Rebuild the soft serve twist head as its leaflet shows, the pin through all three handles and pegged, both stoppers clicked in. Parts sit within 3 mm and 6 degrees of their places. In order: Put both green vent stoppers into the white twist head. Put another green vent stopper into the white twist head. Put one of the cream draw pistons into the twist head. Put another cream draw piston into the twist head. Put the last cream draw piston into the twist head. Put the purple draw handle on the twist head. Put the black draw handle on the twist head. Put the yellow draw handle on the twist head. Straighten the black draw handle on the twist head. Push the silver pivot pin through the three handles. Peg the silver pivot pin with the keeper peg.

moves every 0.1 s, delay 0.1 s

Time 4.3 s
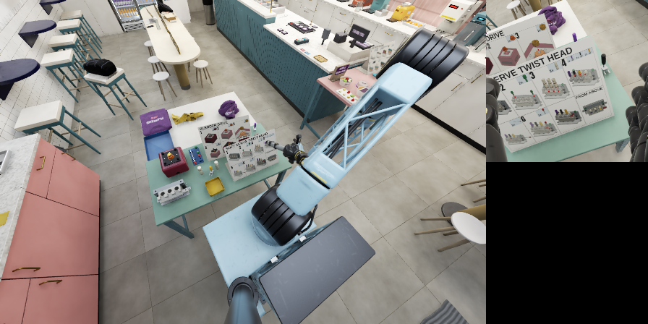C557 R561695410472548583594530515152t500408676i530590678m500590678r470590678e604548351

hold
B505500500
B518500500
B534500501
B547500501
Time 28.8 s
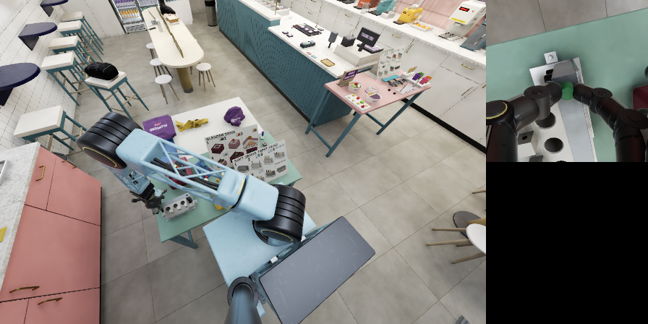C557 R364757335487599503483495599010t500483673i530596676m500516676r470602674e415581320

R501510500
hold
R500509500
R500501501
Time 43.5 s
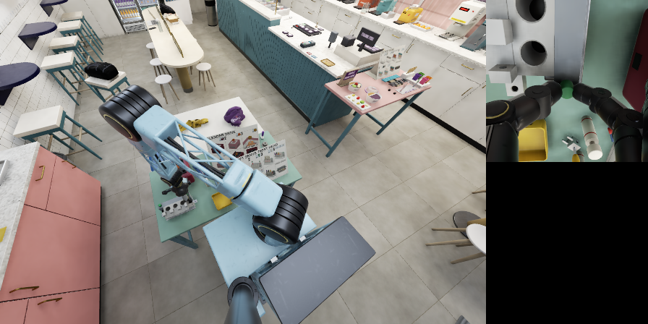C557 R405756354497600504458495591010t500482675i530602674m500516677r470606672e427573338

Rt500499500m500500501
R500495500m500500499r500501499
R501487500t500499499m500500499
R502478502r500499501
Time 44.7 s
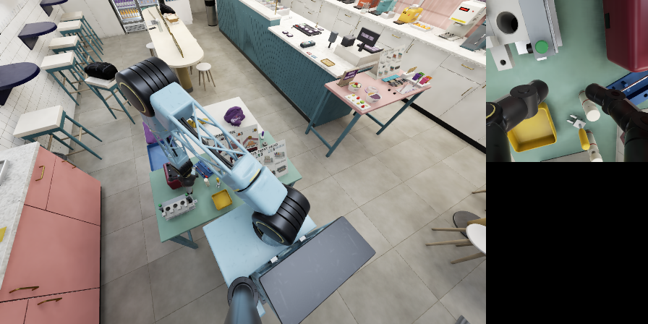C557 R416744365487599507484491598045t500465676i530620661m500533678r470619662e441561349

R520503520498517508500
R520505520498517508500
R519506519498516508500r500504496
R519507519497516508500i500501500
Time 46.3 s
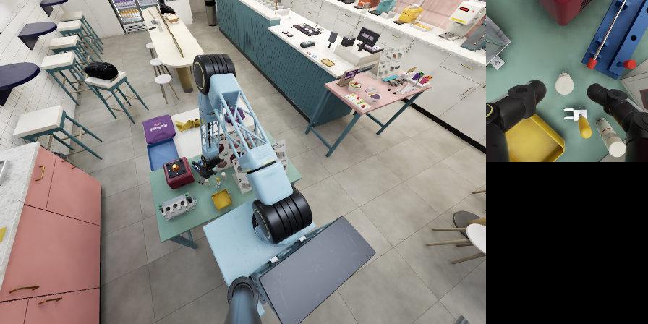C557 R434753384469594512535499594047t500463676i530625657m500534678r470622659e475574387

R499522500t500508498i500498502m500488497r500501499e494522506
R500518500500501500500t500501500i500499500m500499500r500503497e495519505
R501514499t500504499m500494498r500503497e497514504
R500507500500500500500t500499501i500502498m500504501r500505496e499507502
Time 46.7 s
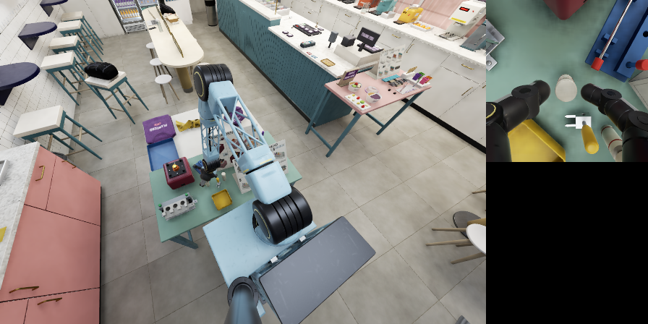C557 R434762384469594512535500594033t500469675i530623658m500526677r470620661e473583389

R500503500i500503497e500503501
Ri500503497e500500500
Ri500505496
Ri500503497
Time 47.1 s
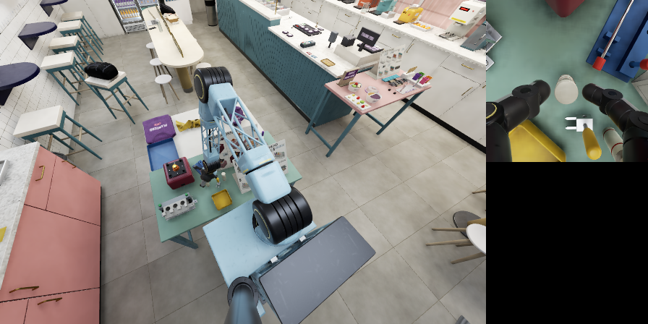C557 R434764384469594512535500594037t500468676i530620661m500529678r470624657e473585390

Rt500503500i500505496m500497500
Rt500507500m500494500
Rm500491500
Rm500496500
Rt500505500m500496500
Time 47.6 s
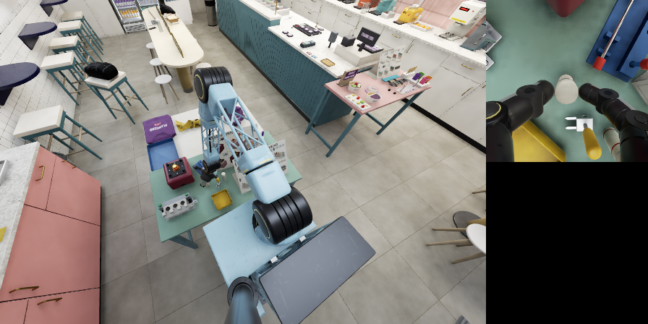C557 R434764384469594512535500594026t500473676i530623659m500523678r470625657e473585390

Rt500505498m500492497r500499501
Rt500517493i500498501m500474489r500495504
Rt500526488i500494505m500460479r500493506
Rt500527488i500492507m500460479r500493506
Ri500493505m500460479r500492506
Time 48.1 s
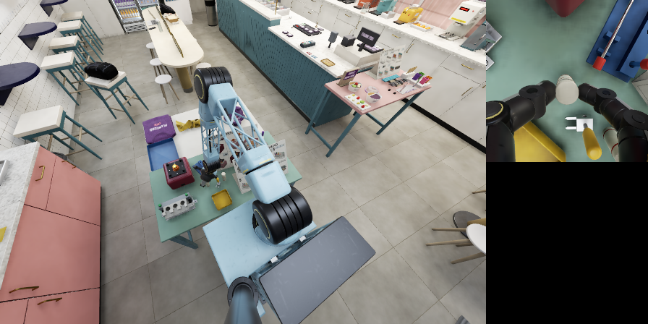C557 R434764384469594512535500594021t500476675i530618663m500521677r470621660e473585390

Ri500495504r500492506
Rt500525489i500495503r500492506
Ri500494504m500461480r500492505
R500498500m500462480r500492505
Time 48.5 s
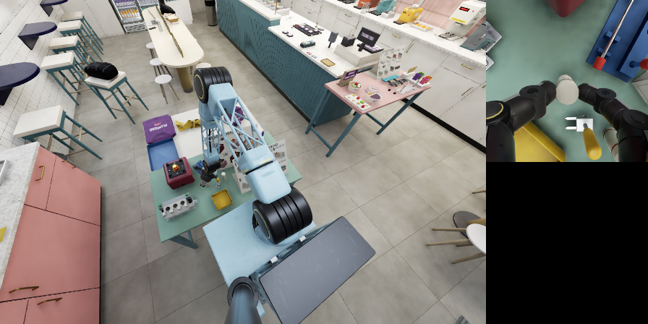C557 R434764384469594512535500594021t500477675i530609669m500521677r470611668e473585390

R499491500i500495503r500493504
R497481499t500524490r500493504
R492469498500498500500r500494503
R487461495500495500500i500497501r500495502
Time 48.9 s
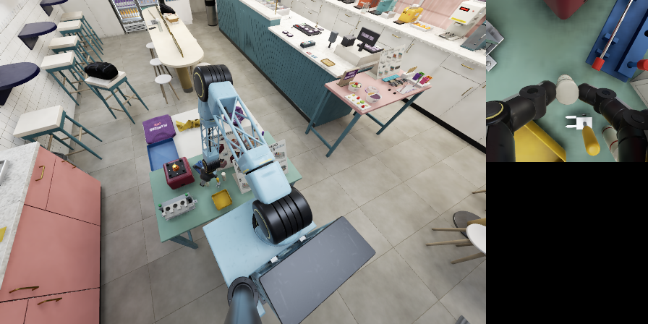C557 R433759383469594512535500594021t500477675i530604672m500521677r470602673e473578387

R480456491500491499500i500497501r500496502
R474455487500487498500i500497501r500496502
R468457481499484498500i500495502r500496502
R465461476499483499500
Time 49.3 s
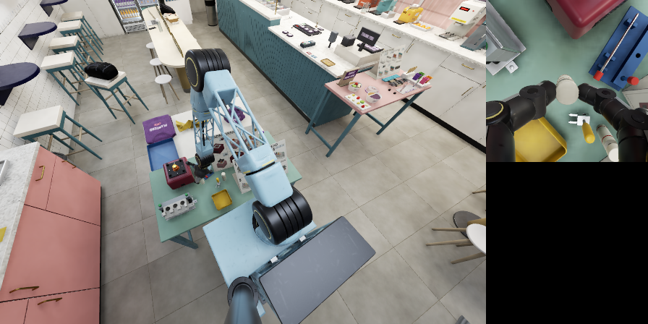C557 R426744380469595508524499597021t500477675i530600674m500521677r470597675e471565380

R463467472499484499500i500495502
R462472469500484499500
R460478466500483500500
R460482464499483500500
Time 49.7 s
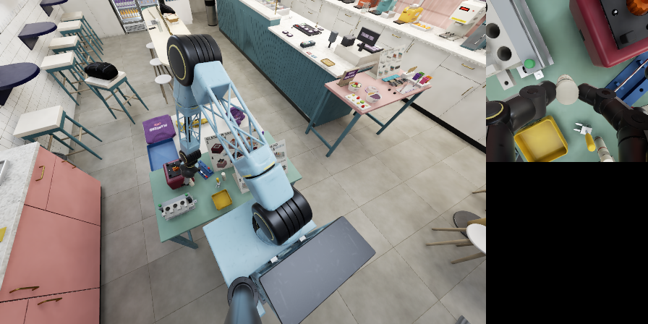C557 R409729368470595500498499600021t500477675i530595676m500521677r470595677e464552365

R461488463499484500500
R460492461499484501500
R461498458500484502500
R463501458500484502500
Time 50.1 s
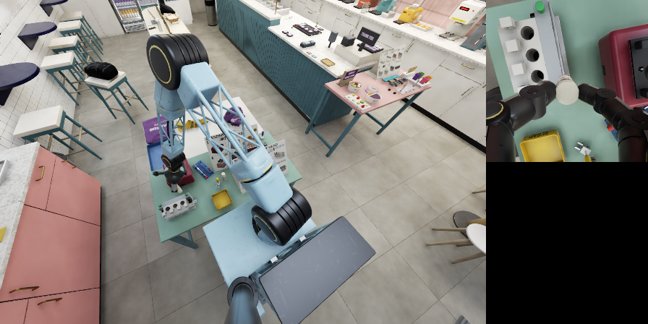C557 R395725354470595493478500598021t500477675i530595676m500521677r470595677e458551359

R469506459499487501500
R474510462499490501500
R482513469
R489511477500498501500
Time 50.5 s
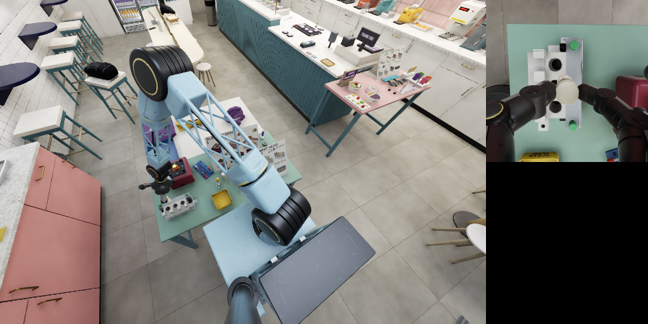C557 R381727338471595487460500592021t500477675i530595676m500521677r470595677e449555353

R496507487
hold
hold
hold
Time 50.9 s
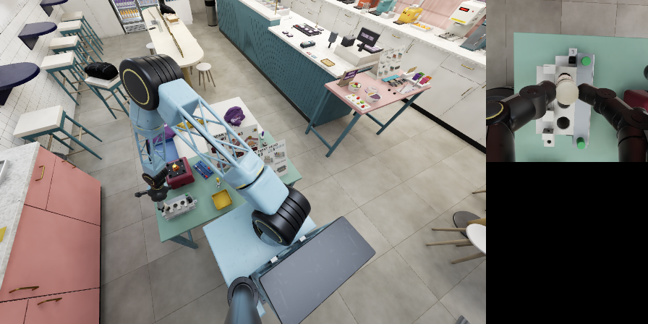C557 R378730331470594487459500591021t500477675i530595676m500521677r470595677e444558350

hold
R500501498502500500500
R500503496503500500500
R500508496503500500500
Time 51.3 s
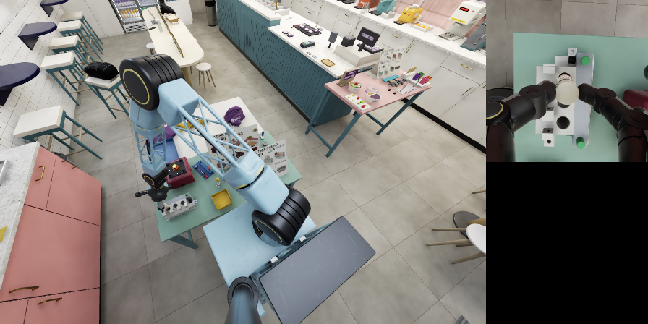C557 R378730331470595487459499591021t500477675i530595676m500521677r470595677e443558349

R501512498
R501513501
R500511500
R500510499
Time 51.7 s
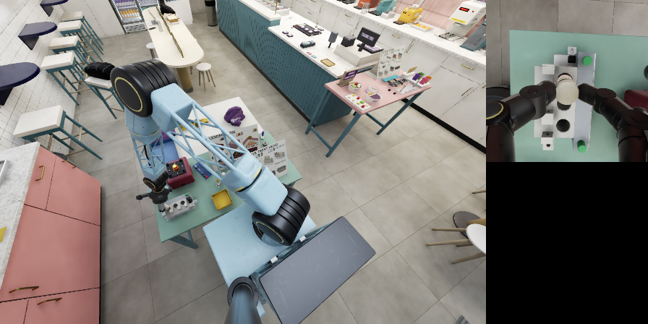C557 R378734331470595490459497591021t500477675i530595676m500521677r470595677e439560346

R500510500
R500512501
R500516501
R500520500
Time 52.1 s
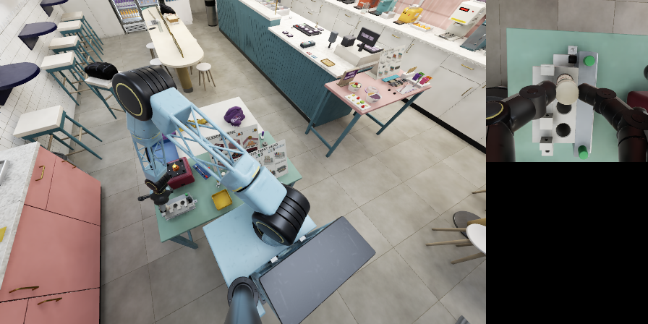C557 R378740330470595490458497591021t500477675i530595676m500521677r470595677e436566347

R501522500
R501522500
R500520500
R500517500
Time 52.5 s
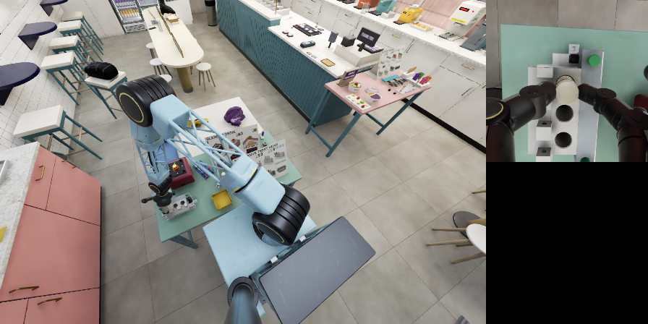C557 R378749331470595490458497591021t500477675i530595676m500521677r470595677e433574348

R501513500
R501507500
R500503500
hold
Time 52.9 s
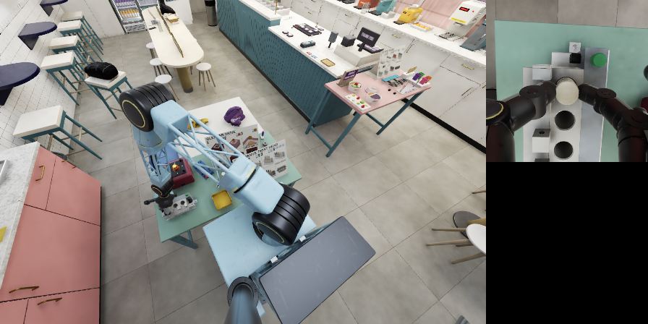C557 R378753331470595490458497591021t500477675i530595676m500521677r470595677e432577349

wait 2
Rt500518493m500470486
Rt500506498m500489496
Rt500499500m500500501
R501498500m500501500
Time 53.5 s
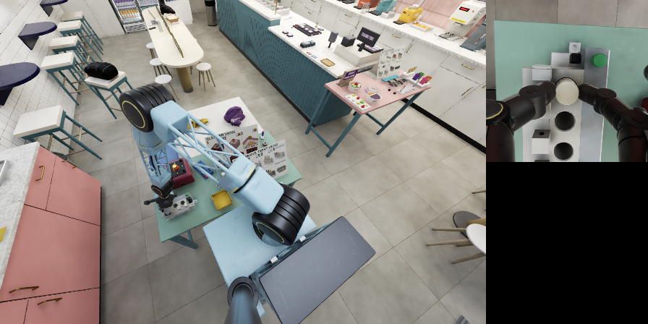C557 R378754331470595490459497591023t500475675i530595676m500522678r470595677e431577349

R501488500
R503478502t500499500m500500499
R514473511499503499500t500497500m500502499
R526478519498507497500t500492500i500510495m500507500r500510495
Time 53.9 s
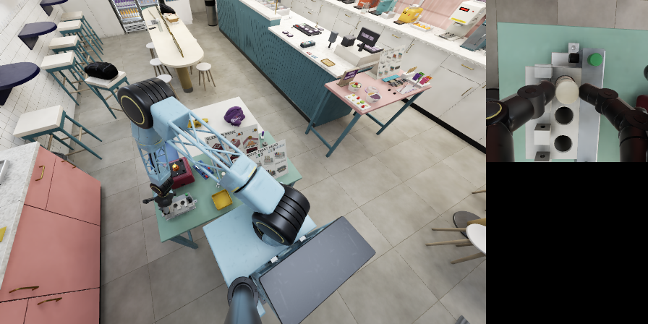C557 R379748331470595490459497591026t500474675i530595676m500523678r470595677e433573349

R527485523497513496500t500489500i500517491m500511500r500517491
R523492519497516495500i500517491m500509501r500521487
R518496514497518494500i500516489r500519487
R517498512497519494500i500514490
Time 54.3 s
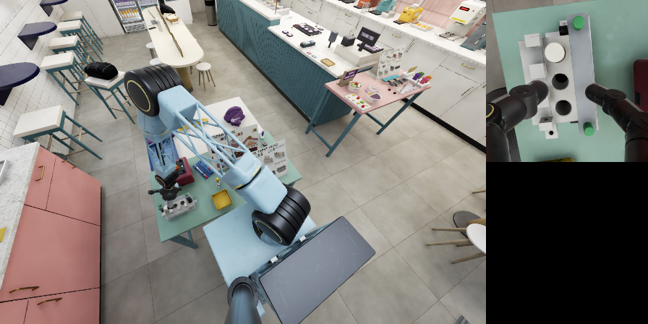C557 R389742339474596491476502597045t500465675i530611668m500533678r470613667e440565352

R516498513497519495500t500499501i500511491r500508493
R516498513497519495500r500504496
R516498512498518495500i500503497r500503497
R515499511498518494500r500503497
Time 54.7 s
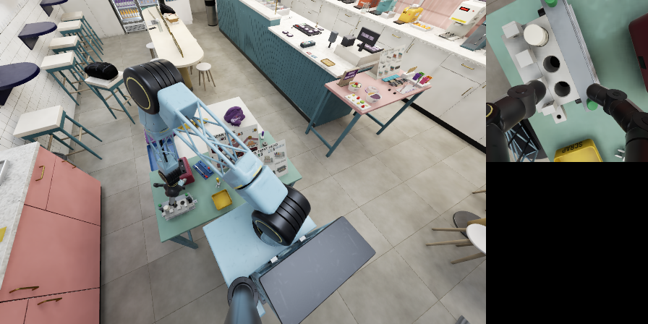C557 R396742344478597494504507600048t500463676i530623658m500534678r470620661e442563352

R516499512498518495500r500503497
R515499512498519495500r500503497
R516499513499519495500r500503497
R515499512499519495500r500503497
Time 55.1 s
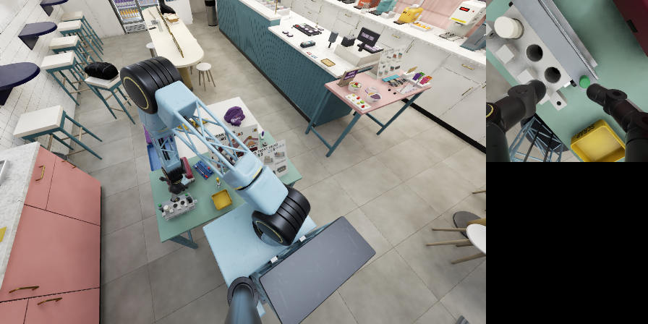C557 R403741349485599496534509594048t500463676i530624657m500534678r470619662e441560349

R515500512500519495500r500503497
R516500513500519496500r500503497
R516500512500519496500r500504497
R516500512500519496500
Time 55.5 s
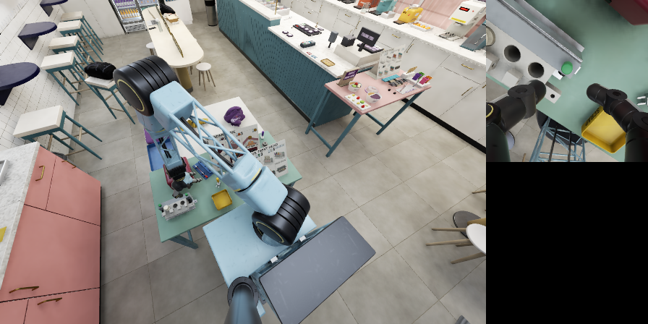C557 R409741354489599499555507583048t500463676i530624657m500534678r470616664e441559347

R515500512500519496500
R516501512500519496500r500505496
R516501512501519496500r500505496e493500490
R516501512501519496500r500504496e493501490
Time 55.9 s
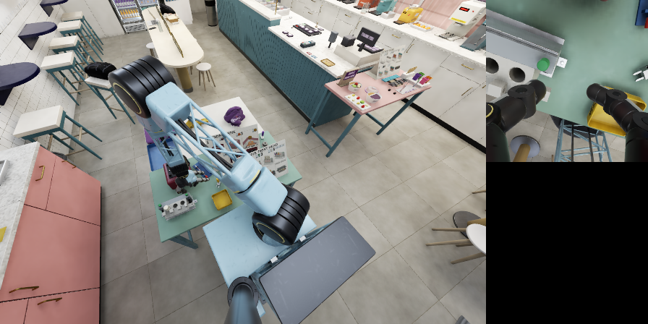C557 R416742360495600501578504562048t500463676i530624657m500534678r470622659e439559344

R516500513501519496500e492501489
R516501512501519496500r500503497e491502488
R516501512502519496500r500503497e491503488
R516502512503519496500
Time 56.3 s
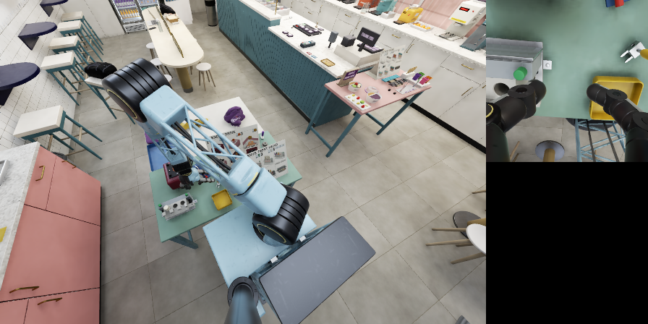C557 R423742365500600503592499538048t500463676i530624657m500534678r470621660e436559341

R516501512503519497500
R516502512502519497500
R516502512502519497500r500503497
R515502512503519497500
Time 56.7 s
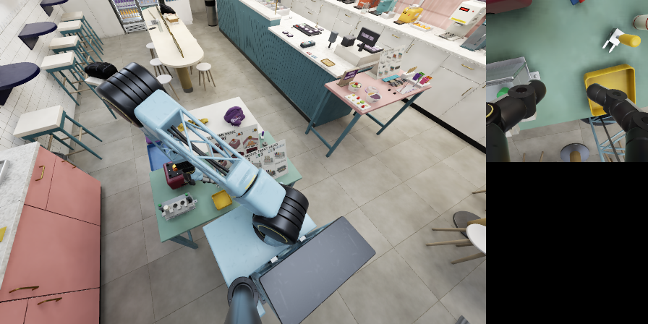C557 R429742370505600505599494512048t500463676i530624657m500534678r470620661e433561337

R515501512504519497500
R515502512504518497500r500503497
R516503513504518497500
R516503512504519498500r500503497
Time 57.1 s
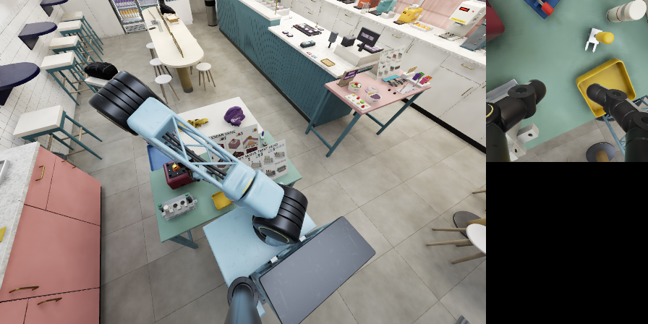C557 R435743374510599508599491489048t500463676i530624657m500534678r470619662e430563334

R516502512504519498500r500506495
R516502512504519498500
R516503512505519498500r500507493
R515504512505519498500r500503497
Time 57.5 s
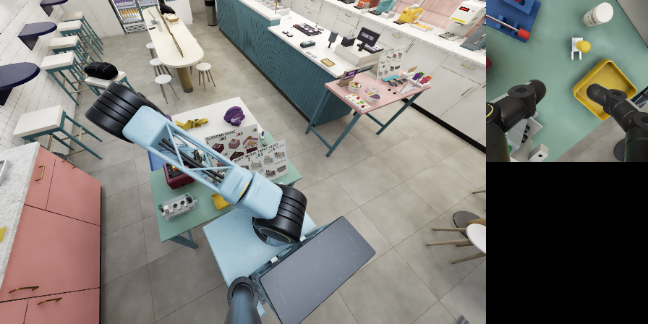C557 R442744380516598510590490458048t500463676i530624657m500534678r470623658e425568330

R515503512505518498500r500502498
R516503512506518498500r500504496
R515503512506518498500
R516505512506519498500r500504496
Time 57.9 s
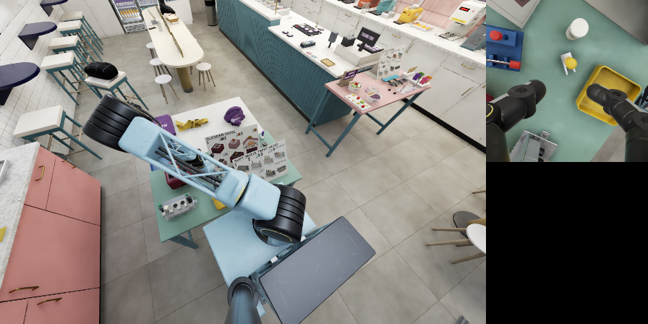C557 R448745384520597512578492438048t500463676i530624657m500534678r470622659e422573327

R516505513506519498500r500503497
R518506513507518499500
R521507516507517499500
R525510519506515499500r500503497
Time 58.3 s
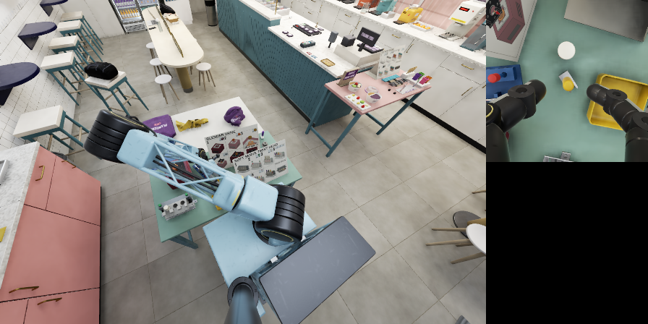C557 R456748390526595515557498418048t500463676i530624657m500534678r470621660e417582324

R524511519503510499500
R519511516
R512506509r500503497
hold
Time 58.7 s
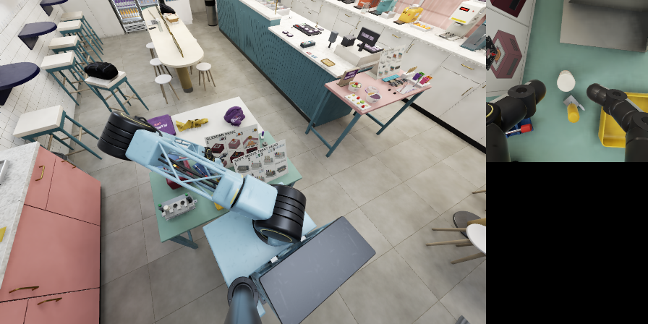C557 R464752396528595515549499413048t500463676i530624657m500534678r470621661e417587329

hold
Rr500503497
hold
R500505500t500504500m500496500r500505495
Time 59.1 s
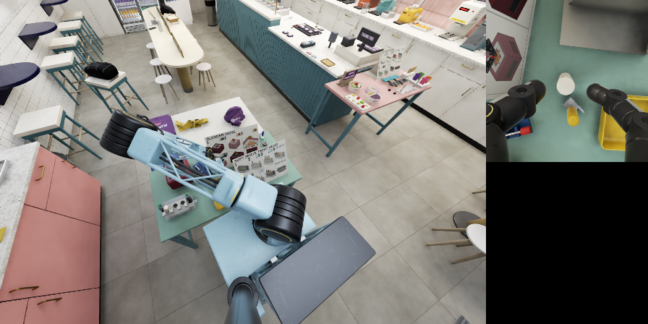C557 R464752396528595515549499413048t500463676i530624657m500534678r470619662e418587331

R499514500t500504499m500495499
R498521499501500500500t500514496i500496504m500479494r500503497
R498524500t500503500i500501500m500498500r500506495
R499521500t500507499i500499501m500492499r500505496
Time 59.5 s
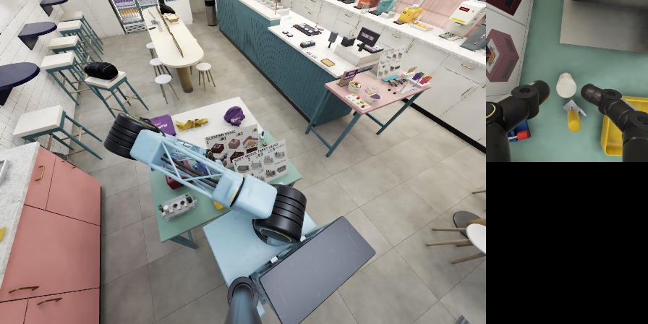C557 R464759396528594516549500413026t500471674i530623658m500521675r470618662e417593333

R500517500t500497502i500501499m500509503
R501510500i500502498r500503497
R500505500
Rt500498500
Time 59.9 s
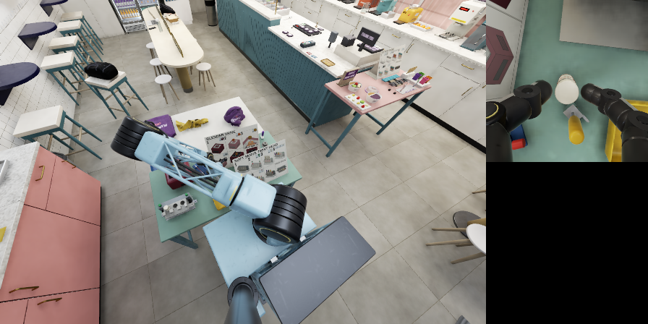C557 R464764396528594516549500413035t500470676i530622659m500528678r470623658e417597335

Rm500501500
hold
Rt500502500i500502498m500498500
Rt500505500m500495500
hold
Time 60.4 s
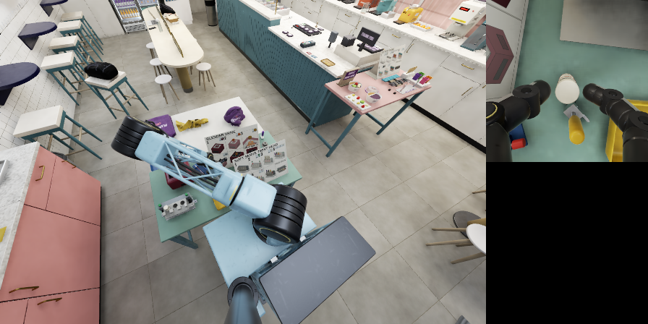C557 R463764396528595516549500413036t500469676i530623659m500529678r470624657e417597336

Rt500505500i500502498m500495500
Rt500505500m500495500
Rt500505500m500495500
Rt500505498i500502498m500492497r500499501
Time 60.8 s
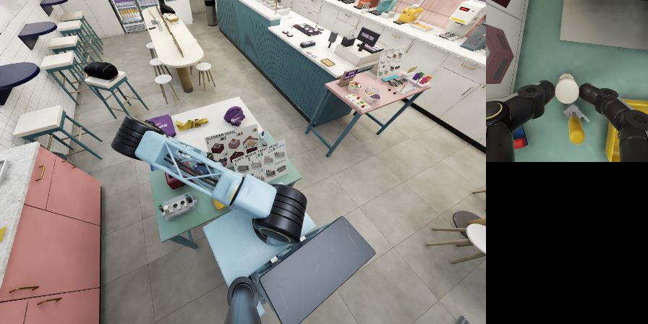C557 R463764396528595516549500413025t500475676i530622660m500523678r470624657e417597336

Rt500516494i500499500m500475489r500494505
Rt500525488i500495504m500461479r500493506
Rt500524489i500493506m500463481r500492506
Rt500524490i500494504r500492506
Rt500524490i500495503m500462481r500492506
